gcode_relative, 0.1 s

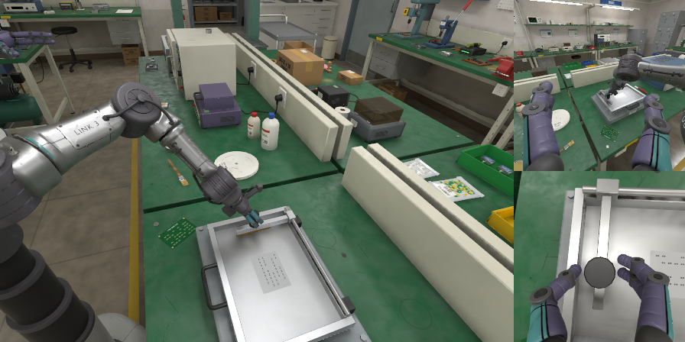R 374 -406 124, 42 -31 -85, -59 -81 0, 35, tips 0 -23 96, 8 23 97, -8 23 97. L 286 99 494, 30 -95 -7, -95 -29 -9, 83, tips 0 50 96, 8 -49 97, -8 -49 97. Camera -71 -609 657, 72 32 -62, 44 -90 4

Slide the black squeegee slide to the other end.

T1 G91 G1 X0.0 Y0.0 Z0.0 A0.0 B0.0 C0.0 S25.6
T1 M100 (thumb) 0.0 1.3 0.0
T1 M100 (index) 0.0 -1.3 0.0
T1 M100 (middle) 0.0 -1.3 0.0
